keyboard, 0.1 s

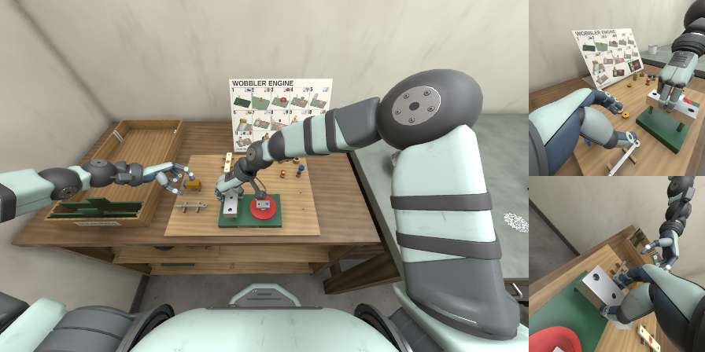R -103 487 280, 1 100 -3, -100 1 -2, 34, tips 12 16 104, 19 62 105, 5 63 105, -8 36 47. L -245 454 310, 68 69 -25, -35 0 -94, 44, tips 13 -11 104, 20 -67 105, 6 -68 105, -8 -33 56. Base. Head 0 53. Camera 595, 0 80 60, 100 0 0

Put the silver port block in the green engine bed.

R> f4 x15
